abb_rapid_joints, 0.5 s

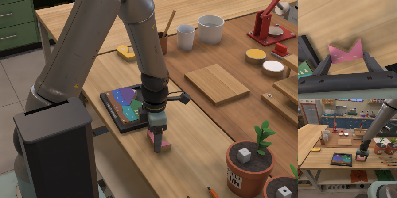R joints 88 26 13 135 -17 20 -133, 127 -342 29, 0 0 -100, -96 29 0, 79. Torso joints 541. Base. Camera -683 117 889, 70 -38 -61, -48 -88 0
MoveAbsJ [87.9,26.0,13.5,135.1,-16.8,20.5,-132.8], vmax, fine, tool0;
g_MoveTo 79.1;
Set_torso [541.4];
Set_base [0.0,0.0,0.0];

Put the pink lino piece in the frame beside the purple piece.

MoveAbsJ [87.9,18.9,15.7,133.1,-10.4,29.0,-126.8], vmax, fine, tool0;
g_MoveTo 69.4;
Set_base [-0.1,0.0,0.0];
